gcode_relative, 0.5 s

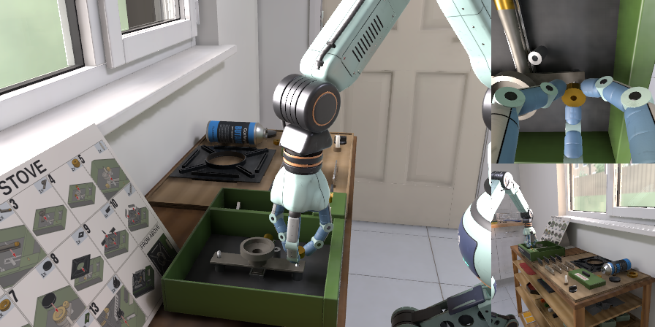R 360 315 70, 5 -3 -100, -83 55 -6, 18, tips 0 -16 146, 15 9 145, -15 9 146. Base. Camera 267 1000 497, 23 -90 -37, -97 -24 -3

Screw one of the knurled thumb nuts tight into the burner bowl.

G91 G1 X-0.4 Y-0.6 Z-9.4 A0.0 B0.0 C0.0 S3.2
M100 (thumb) 0.0 -0.7 1.0
M100 (index) -0.6 1.4 0.9
